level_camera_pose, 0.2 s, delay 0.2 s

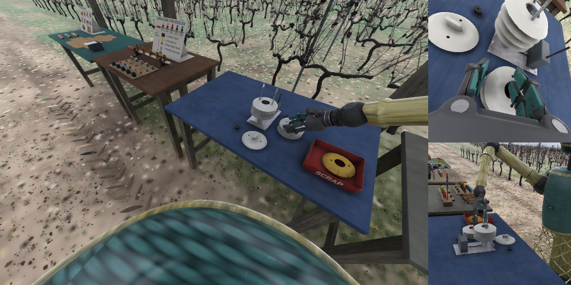R 376 472 520, -46 69 56, 59 -23 77, 53. Base. Camera 557, 0 76 65, 100 0 0
R594618380454569556559477577053 B500500500

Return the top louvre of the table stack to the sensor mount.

R594621380
